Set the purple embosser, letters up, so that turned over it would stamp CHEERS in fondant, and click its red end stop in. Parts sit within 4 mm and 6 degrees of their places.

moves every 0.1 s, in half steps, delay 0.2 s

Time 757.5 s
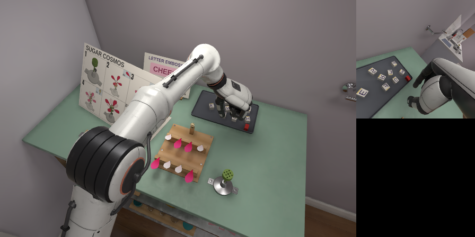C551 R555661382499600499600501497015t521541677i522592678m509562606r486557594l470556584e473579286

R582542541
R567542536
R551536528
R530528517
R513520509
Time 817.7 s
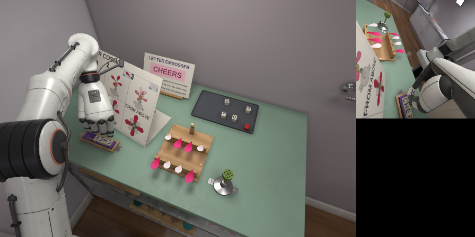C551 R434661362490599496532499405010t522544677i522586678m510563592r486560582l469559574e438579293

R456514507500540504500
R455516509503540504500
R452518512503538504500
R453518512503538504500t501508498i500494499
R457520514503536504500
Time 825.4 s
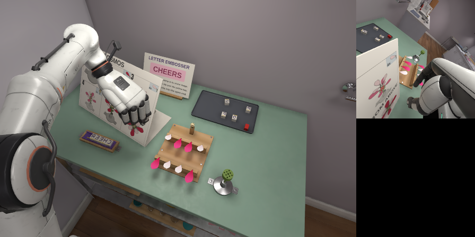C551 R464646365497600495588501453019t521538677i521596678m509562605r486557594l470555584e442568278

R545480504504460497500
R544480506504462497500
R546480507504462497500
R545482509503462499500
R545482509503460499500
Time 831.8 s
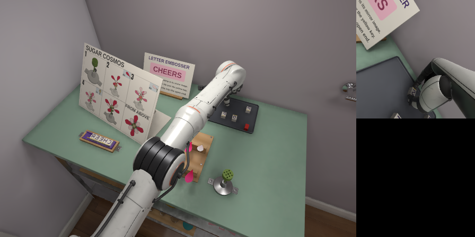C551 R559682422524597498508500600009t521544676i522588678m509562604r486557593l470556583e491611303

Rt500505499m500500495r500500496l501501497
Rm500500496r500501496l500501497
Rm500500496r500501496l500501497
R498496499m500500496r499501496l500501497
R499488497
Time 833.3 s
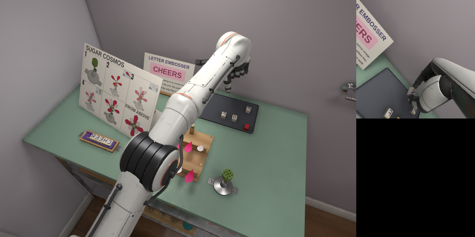C551 R554651415515599496524500597009t521545676i522588678m510563591r486559582l469558575e487599298

R426464438503532517500
R437476448503534513500
R451486464502536510500
R462492472500538509500
R464490473499538506500
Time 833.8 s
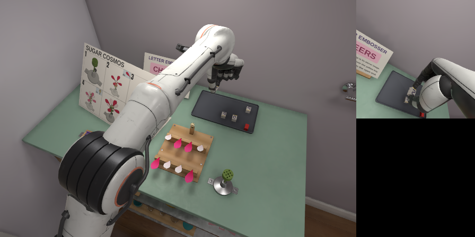C551 R536641401500600498553501585009t521545676i522588678m510563591r486559582l469558575e473575282

R462486472500538504500
R462486470499538502500
R455482464499538502500
R448478461499538502500
R438474453500538500500
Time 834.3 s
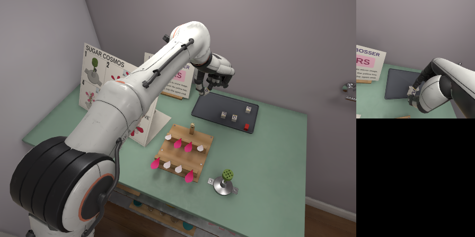C551 R526638394495600501579503561009t521545676i522588678m510563591r486559582l469558575e465568274

R430474447498538499500
R418478441498538499500t501505499r500501499
R411488442496538498500
R410506448495538497500
R414522457492536498500
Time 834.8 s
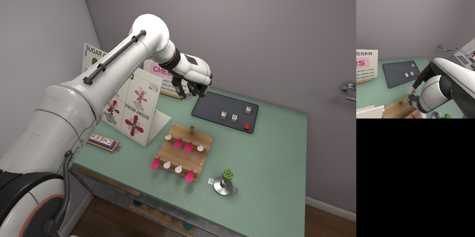C551 R508632380496600505596502528009t521545676i522588678m510563591r486560582l469558574e454562263

R420536464491536500500
R425542471493538501500
R427550477492538503500
R428552479492538503500
R430550483492538503500
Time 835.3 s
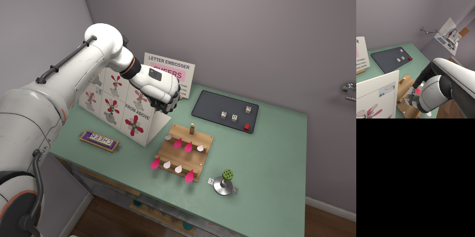C551 R486639370500600503600500493009t522545676i522588678m510563591r486560582l469558574e448560261

R428550484494538504500
R427546486494538504500
R423542484494538504500
R420534485494536504500
R419526484495538506500
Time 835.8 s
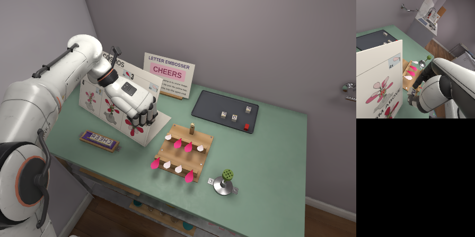C551 R467652365500600499591500458009t522545676i522588678m510563591r486560582l469558574e443565273

R422516486494538508500
R428510488494538508500
R435510492493538510500
R442510495493538510500
R450512497493536510500
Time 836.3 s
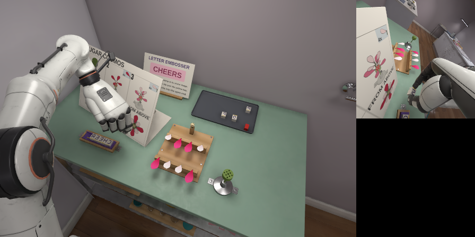C551 R446657362495600496571500429009t522545676i522588678m510563591r486560582l469558574e438571283

R455512500496536509500
R459516502496538509500
R464518504497538510500
R466520505498538508500
R466520505498538508500
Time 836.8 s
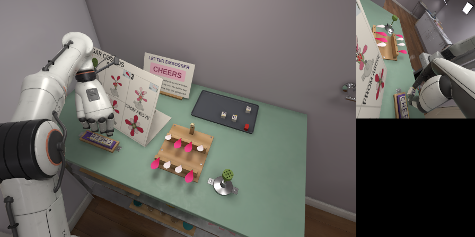C551 R433660362488599494542500409009t522545676i522588678m510563591r486560582l469558574e437578292

R465520507498538508500
R465522507500538509500
R464522509501538507500
R462522510501538507500
R461522512503538508500
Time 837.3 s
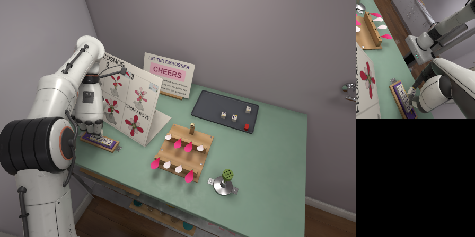C551 R423666364481598498507499400009t522545676i522588678m510563591r486560582l469558574e439583297

R459522511503538508500
R454520511504536506500
R453518512504532506500
R461516512504524504500
R475516510503516504500
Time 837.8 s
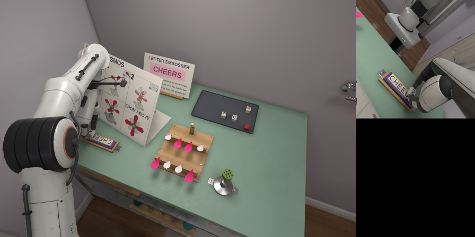C551 R411672368479598505473499404009t522545676i522588678m510563591r486560582l469558574e439584298

R487516503503510504500
R498518499
R501512498
R501504498
hold
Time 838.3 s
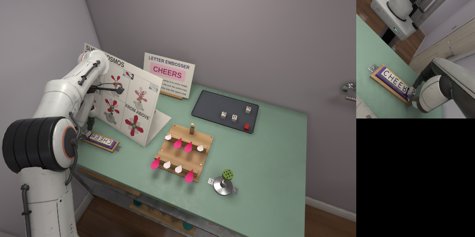C551 R406677370478597509463500407009t522545676i522588678m510563591r486560582l469558574e439584298

hold
hold
hold
R504498497
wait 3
R501504498500498500500
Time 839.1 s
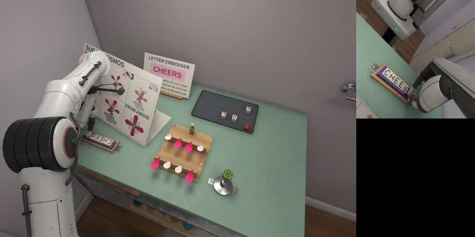C551 R406677370478597509463500407009t522545676i522588678m510563591r486560582l469558574e439584298

R501510498
R502514496
R504512496
R507506495
R509502496t501504499i500497499
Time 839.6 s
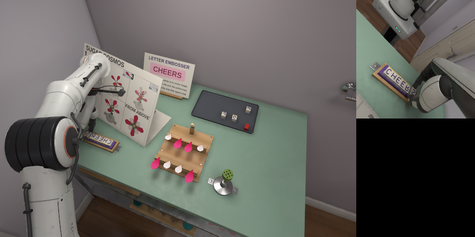C551 R406680370478597509463500407009t522545676i522588678m510563591r486560582l469558574e439585299

Rt501501500i500499500
Rt500499500i500501500
Rt500498500i500501500
Rt500498500i500502500
Rt500497500i500502500
Rt500495500i500504500m500500502r500499502l500499502
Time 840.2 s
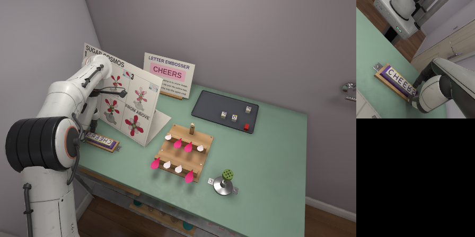C551 R407680370478597509463500407011t522544676i522590678m510563591r486560582l469558574e439585299

Rm500500503r500500504l500500504
Ri499503500m500496506r500499505l500499505
Rm499499509r500500505l500500504
Rr500501504
Rm499502505r500500503l501500502
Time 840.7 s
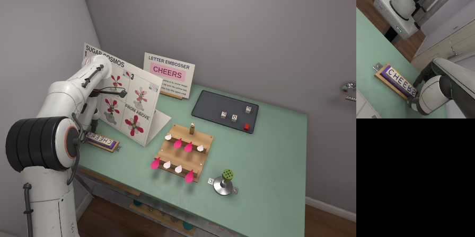C551 R407681370478597509463500407018t521538676i522594678m510561595r486559586l469557578e439585299

Rm500500503r500500503l501500502
Rm500500503r500499502l500500502
Rr500499502l500499502
R502496496m500501502
R502488496r500499502l501499501
R502478496t500499500i500501500l501499501
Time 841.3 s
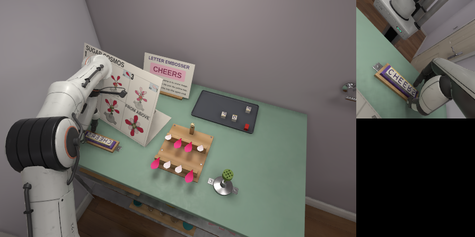C551 R407680370478597509463500407019t521538676i521596678m509561604r486558592l469556583e439585299

R504460496500494500500i500501500r500499501
R513446491500488500500t500499500i500500499
R533438479499478497500i500499500
R556438468497470496500
R570446463497464496500
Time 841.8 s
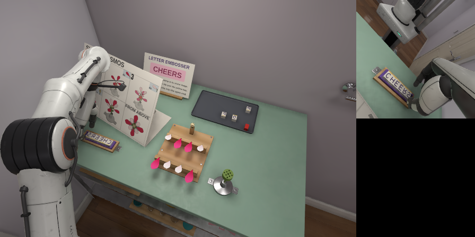C551 R410671369477597508469500405020t521537676i522596678m509562606r486557594l470555584e440583297

R575458466498462495500
R579466468496462494500
R579472472496462494500
R579476477496462494500
R576480478497462492500
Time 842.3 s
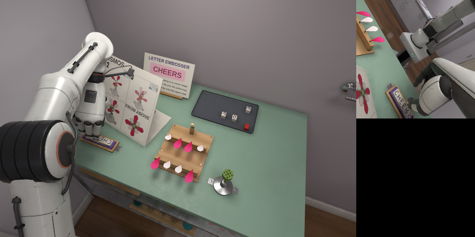C551 R429659360478598501503501400020t521537676i522596678m509562606r486557594l470555584e443577291

R578484479499462493500
R576484482498462495500
R577486485498462495500
R576488487499462493500
R573490488501462494500
